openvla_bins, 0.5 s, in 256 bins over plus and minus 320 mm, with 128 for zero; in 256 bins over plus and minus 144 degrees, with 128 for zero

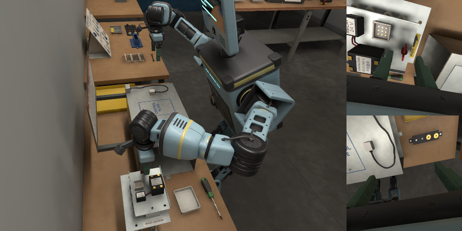R -95 -336 1238, -5 75 66, -27 -65 71, 110. L -102 184 832, -6 75 66, -25 -65 72, 42. Base. Camera 1715, 6 -75 -66

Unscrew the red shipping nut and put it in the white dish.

128 128 128 128 128 128 255 127 135 134 128 128 128 97 128 128 128
